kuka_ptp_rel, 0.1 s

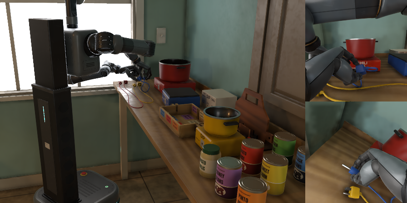R joints 75 28 -72 73 -137 87 -74, 635 -8 53, 8 9 -99, 74 -68 0, 16, tips 16 30 123, 25 63 124, 6 62 124, -13 41 57. L joints 6 24 -50 121 3 -30 57, 463 -107 98, 15 -75 -65, -86 23 -46, 10, tips 18 -28 123, 25 -64 125, 6 -45 63, -14 -43 56. Torso joints 634. Base. Camera -988 -1452 574, 73 61 -31, 65 -76 1

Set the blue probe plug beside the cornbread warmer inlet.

R: PTP_REL {A1 0.23, A2 0.06, A3 0.12, A4 0.10, A5 0.20, A6 0.39, A7 0.09}
R: GRIP(0.6)
R: SET_ring({ring_x -0.1, ring_y 1.0, ring_z -0.7})
L: GRIP(0.0)
